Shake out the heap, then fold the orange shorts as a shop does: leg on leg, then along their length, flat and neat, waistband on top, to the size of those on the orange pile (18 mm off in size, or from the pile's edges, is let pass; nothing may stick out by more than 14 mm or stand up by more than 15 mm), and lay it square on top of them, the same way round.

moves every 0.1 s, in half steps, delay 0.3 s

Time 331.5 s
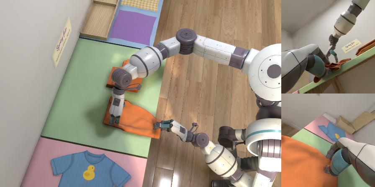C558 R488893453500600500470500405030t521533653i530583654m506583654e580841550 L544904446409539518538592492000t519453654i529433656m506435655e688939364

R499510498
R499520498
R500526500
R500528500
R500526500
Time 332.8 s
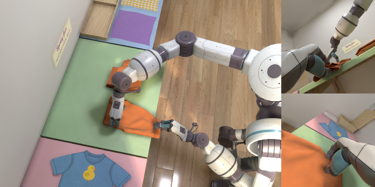C558 R488900453500600500470500405029t521533653i529582654m506583654e581845549 L544904446409539518538592492000t519453654i529433656m506435655e688939364

R525484488500508500500
R534490482500510500500i499500500
R535496481500510500500
R534498482500510500500
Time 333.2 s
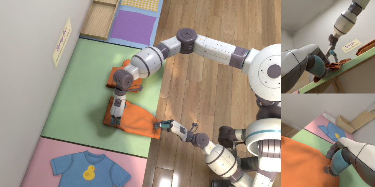C558 R490893452500600500468500405030t521533653i530583655m506583655e581840551 L544903446409539518538592492000t519453654i529433656m506435655e688939364

R532506483499510498500e507488515
R528510485500510500500e506490513
R518512492
R507514497
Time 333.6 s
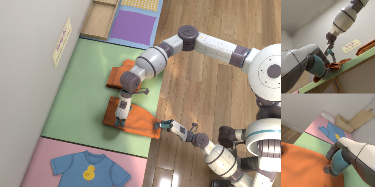C558 R497892448500600500461500408030t521533653i529584655m506583655e583839555 L544904446409539518538592492000t519453654i529433656m506435655e688939364

R500518500
R500524500
R500526500
R500524500
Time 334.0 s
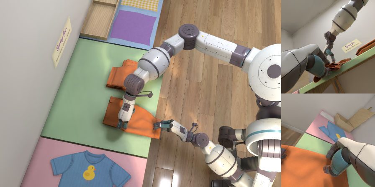C558 R500895447500600500457500410030t521533653i529584655m506583655e584838557 L544904446409539518538592492000t519453654i529433656m506435655e688939364

R500520500
R500514500
R500508500
R500504500
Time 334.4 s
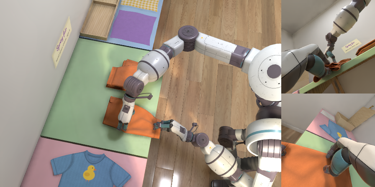C558 R500900447500600500458500409030t521533653i529584655m506583655e584841556 L544904446409539518538592492000t519453654i529433656m506435655e688939364

R500482500e499484503
R501460502499502498500i501500499e497470503
R500448504500506500500e502468508
R502452510500510500500e507474515
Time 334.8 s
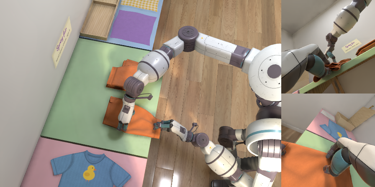C558 R500900447499600500458500409030t521533653i529583655m506583655e584842556 L544903446409539518538592492000t519453654i529433656m506435655e688939364

R505460524498514501500i500500501e514476526
R508466541498516501500
R511470557498518501500
R514474564500520500500
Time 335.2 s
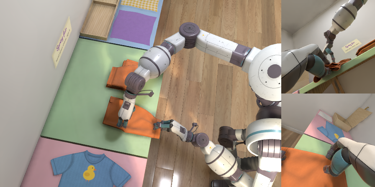C558 R501891448500600500453500412030t521533653i530583654m506583655e585836558 L544904446409539518538592492000t519453654i529433656m506435655e688939364

R515480566500520500500
R514482564498522501500t500499500i500501500m500502500e541482551
R514488559498522501500i500502500e540482548
R514488555498524501500e537482542
